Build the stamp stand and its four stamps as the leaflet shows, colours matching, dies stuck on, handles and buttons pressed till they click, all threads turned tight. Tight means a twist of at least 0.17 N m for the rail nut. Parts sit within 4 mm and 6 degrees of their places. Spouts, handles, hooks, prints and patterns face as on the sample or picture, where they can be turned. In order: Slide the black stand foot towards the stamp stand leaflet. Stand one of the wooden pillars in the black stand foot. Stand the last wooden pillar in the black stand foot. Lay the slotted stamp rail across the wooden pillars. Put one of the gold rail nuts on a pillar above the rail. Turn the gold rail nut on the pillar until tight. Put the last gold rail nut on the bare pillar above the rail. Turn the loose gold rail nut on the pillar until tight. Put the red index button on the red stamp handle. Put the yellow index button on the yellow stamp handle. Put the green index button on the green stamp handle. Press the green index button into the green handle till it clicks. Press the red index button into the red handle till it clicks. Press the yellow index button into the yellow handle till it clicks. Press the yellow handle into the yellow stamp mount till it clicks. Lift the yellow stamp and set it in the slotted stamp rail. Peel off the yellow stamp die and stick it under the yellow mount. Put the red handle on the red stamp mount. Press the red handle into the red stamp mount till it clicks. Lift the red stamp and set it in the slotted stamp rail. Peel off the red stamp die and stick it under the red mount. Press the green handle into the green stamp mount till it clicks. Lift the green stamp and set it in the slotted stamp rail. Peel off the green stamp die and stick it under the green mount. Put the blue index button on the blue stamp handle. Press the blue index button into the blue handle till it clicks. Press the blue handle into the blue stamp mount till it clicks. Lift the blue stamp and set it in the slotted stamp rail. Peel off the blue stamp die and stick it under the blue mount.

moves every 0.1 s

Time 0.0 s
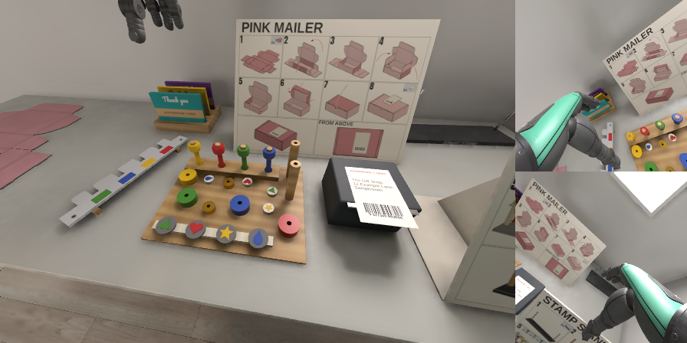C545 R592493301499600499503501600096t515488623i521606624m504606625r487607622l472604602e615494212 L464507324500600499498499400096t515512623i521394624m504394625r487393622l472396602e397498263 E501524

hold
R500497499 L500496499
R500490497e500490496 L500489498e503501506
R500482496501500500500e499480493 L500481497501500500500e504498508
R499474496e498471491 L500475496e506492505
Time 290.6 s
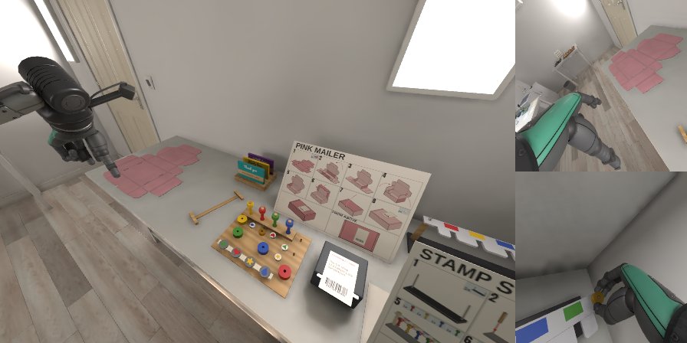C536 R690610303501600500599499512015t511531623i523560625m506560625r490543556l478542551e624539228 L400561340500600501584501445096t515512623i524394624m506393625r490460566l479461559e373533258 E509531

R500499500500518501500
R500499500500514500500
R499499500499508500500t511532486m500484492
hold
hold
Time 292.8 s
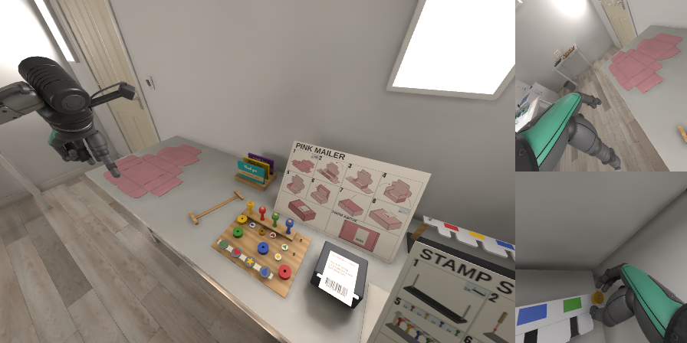C536 R690610303500600500591500541035t515522624i524572625m506572625r490539565l478539559e625539222 L400561340500600501584501445096t515512623i524394624m506393625r490460566l479461559e373533258 E509531

R501499500500465499500r500501501
R501499500501474499500
R501499500501485500500
R501499499501494500500
hold
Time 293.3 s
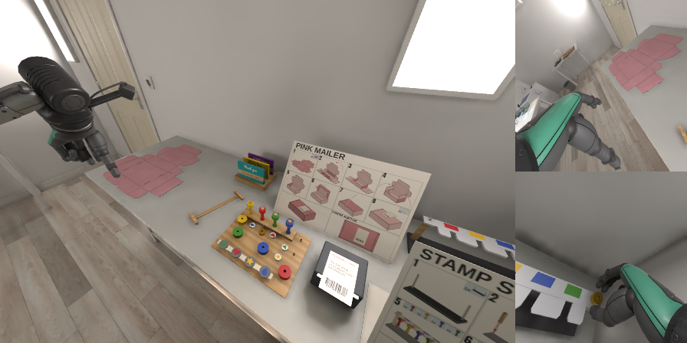C536 R690610303500600500567500574034t515522624i524572625m506572625r490540566l478539559e625540219 L400561340500600501584501445096t515512623i524394624m506393625r490460566l479461559e373533258 E509531

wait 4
R500501500
hold
hold
hold
R499500499
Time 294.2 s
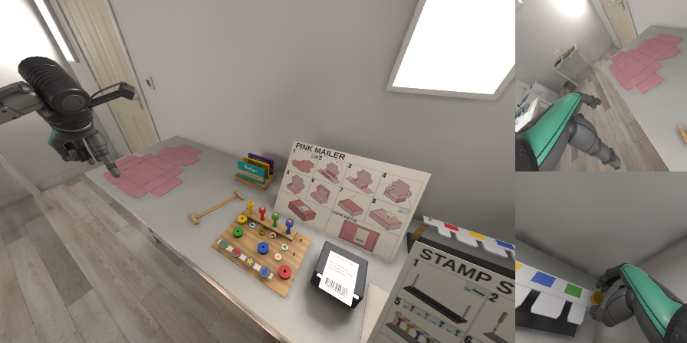C536 R690610303500600501568499574034t515522624i524572625m506572625r490540566l478539559e625540219 L400561340500600501584501445096t515512623i524394624m506393625r490460566l479461559e373533258 E509531

Rt500503500i500497500m500497500
Rt500505500i500495500m500495500
Ri500494500m500495500
Rt500504500i500494500m500495500
Rt499504500i500494500m500495500
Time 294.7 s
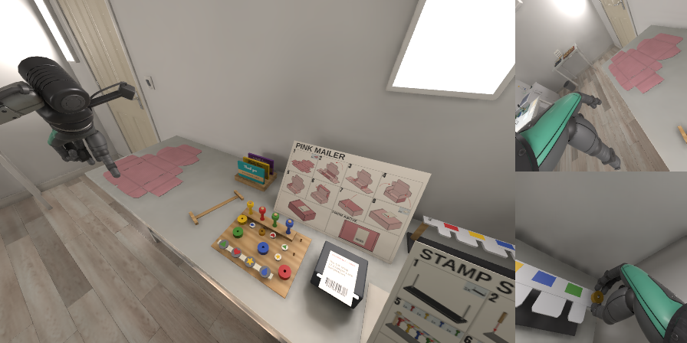C536 R690611303500600501568499574022t516528624i524564626m506565625r490540566l478539559e625540219 L400561340500600501584501445096t515512623i524394624m506393625r490460566l479461559e373533258 E509531

Rt499504500i500494500m500495500
Rt499500500i500499500m500495500
Rt500501499i499498499m500499499
Rt501515496i498492497m500494497r500500499l501500499
Rt503528490i498485495m500489494r500500497l501500497
Rt504535485i497481493m499485493
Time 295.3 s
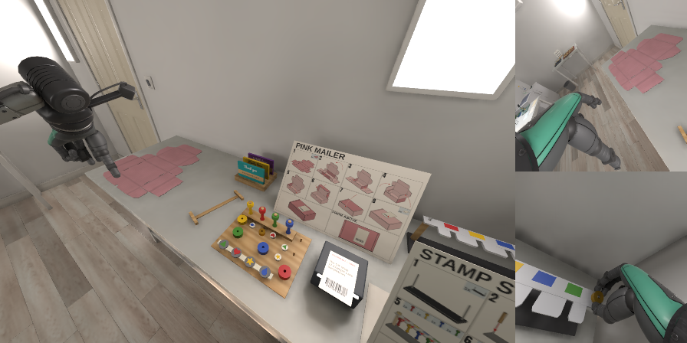C536 R690611303500600500568499574017t515530624i524562625m506561625r491540564l479539557e625540219 L400561340500600501584501445096t515512623i524394624m506393625r490460566l479461559e373533258 E509531

Rm499485493r500500497l500500497
Rm499485493r500500497
R500499499l500501498
R500499499500500500500t505534485r499500497l501501498
R500499499500501500500
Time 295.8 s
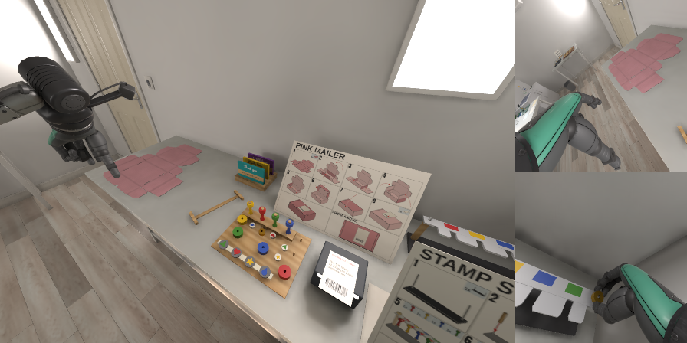C536 R690611303500600500567500574015t514531624i523562626m505561625r490540559l479540554e625540219 L400561340500600501584501445096t515512623i524394624m506393625r490460566l479461559e373533258 E509531

R500499500499507500500i497481493m500485493r500501497l500501498
R500499500500514500500
R499499500500517500500
R500499500500518500500m499484492r499501499l500501499
R500500500500518501500
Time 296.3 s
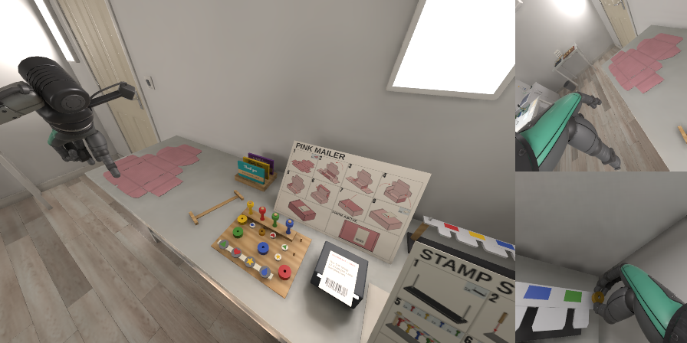C536 R689611303500600500584500554015t512531624i524560625m506562625r490541557l478542552e625540219 L400561340500600501584501445096t515512623i524394624m506393625r490460566l479461559e373533258 E509531

R500499499500519500500
R501500498499519500500t509533485i497484493m499482491r500501499l500500499e500496509
R501500499499518500500
R501500498500518501500
R500500498500518501500
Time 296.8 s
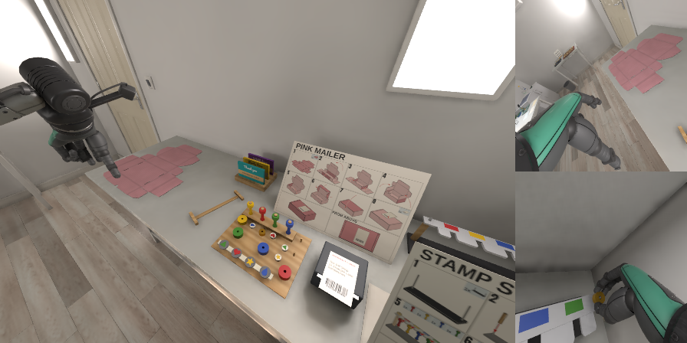C536 R690611303500600501597500525014t510532623i524559625m505562625r490542556l478542551e625539224 L400562340500600501584501445096t515512623i524394624m506393625r490460566l479461559e373533258 E509531

R501500498499519500500t512533486r500501500
R501500498499519500500
R500500498500519501500t514533485
R500500497500517501500
R500500497499511500500
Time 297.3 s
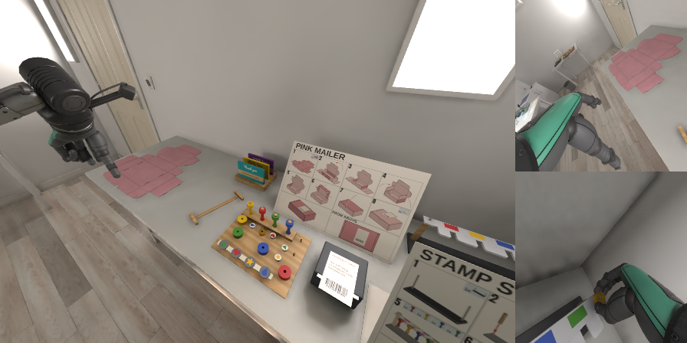C536 R689611304500600501600500495013t510532623i524558625m505563625r490543556l478542551e623539231 L400561340500600500584501445096t515512623i524394624m506393625r490460566l479461559e373533258 E509531

R500500497499505500500
Rt515533485i497486494m500480491
hold
Rt513526490i498489496m499485493
Rt504509498i499496499m499495498
Rt499500500i499500500m499500500
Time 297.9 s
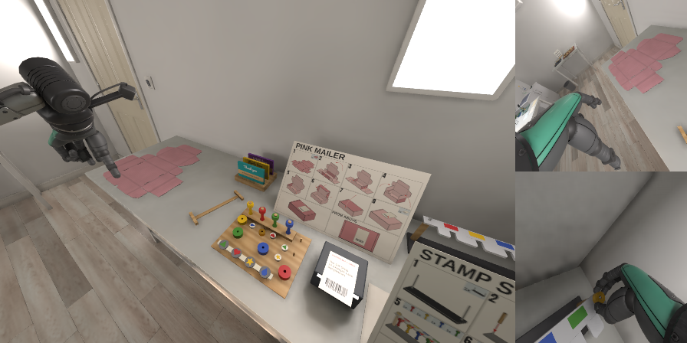C536 R689610304501600500600499493014t510532623i525558625m506564625r490543556l478542551e623539233 L400561340500600501584501445096t515512623i524394624m506393625r490460566l479461559e373533258 E509531

Rt499499500i499501500m500501500
Rt500498500i499502500m499501500
Rt501498500i499502500m499502500
Rt502494500i499506500m500506500r500499501l500499501
Rt504492500i499510499m500508499r500500503
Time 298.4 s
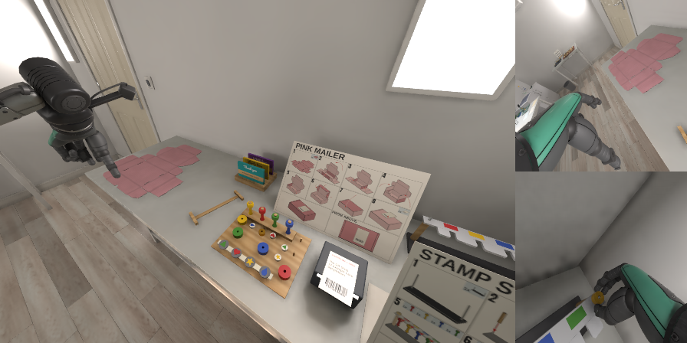C536 R690611303501600500600499492023t510528624i524563625m505567626r490543556l478542551e623539233 L400561340500600501584501445096t515512623i524394624m506393625r490460566l479461559e373533258 E509531

Rt505493500i499511499m501505499r500498506l501498505
Rt504496501i500506500m501501500r500499503l501499504
R500500500500499500500t502499501i500501501r500497504l501499506
R500500500500494500500r500498504
R500500500500487500500t501501500l500499503
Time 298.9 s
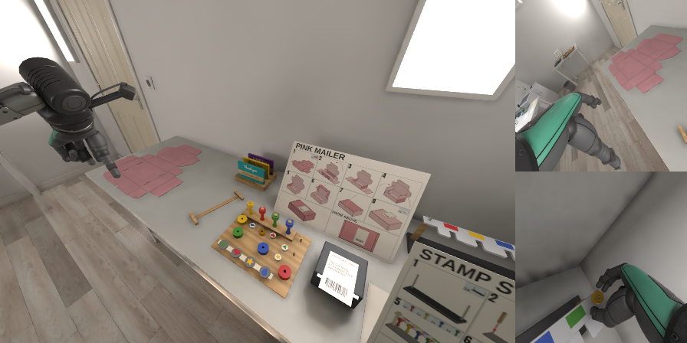C536 R690610303500600500600500496035t514522624i523572626m506572625r490539563l479539558e624539232 L400561340500600501584501445096t515512623i524394624m506393625r490460566l479461559e373533258 E509531

R500500500500474500500r500500502
R500500500500463500500t501500500r500501501l500500501
R500500499501458500500r500501501
R500500499501458500500
R501499499501465499500t499500500
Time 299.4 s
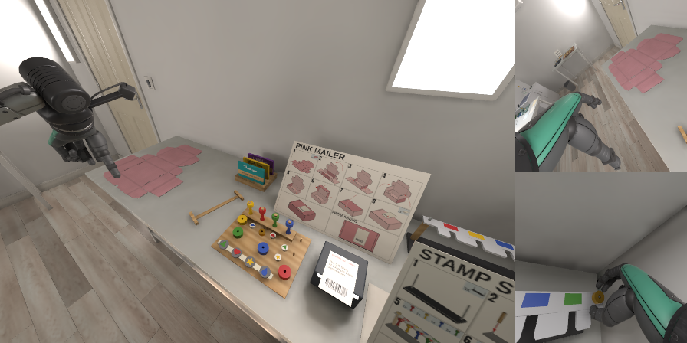C536 R689611303499600500584501554034t516522624i523572626m507572625r490540566l478539560e625540221 L400561340500600501584501445096t515512623i524394624m506393625r490460566l479461559e373533258 E509531

R501499500501474499500
R501499501501485499500
hold
R500499499500499500500
R500500499
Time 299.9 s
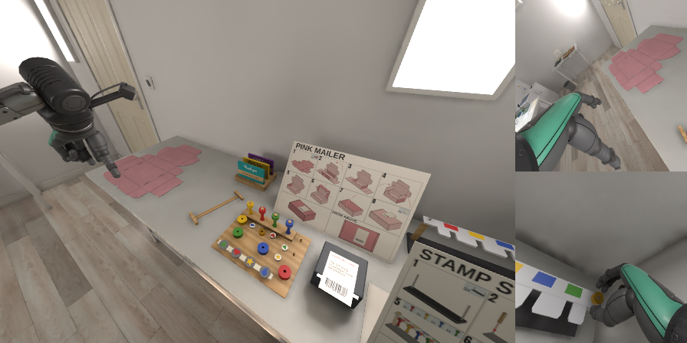C536 R690611303500600500568499574034t515522624i523572626m507572625r490540566l478539560e625540219 L400561340500600501584501445096t515512623i524394624m506393625r490460566l479461559e373533258 E509531

hold
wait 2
R500500499
R500500498t500503500i500496500m500497500
Rt500505500i500494500m500495500
Ri500494500m500495500
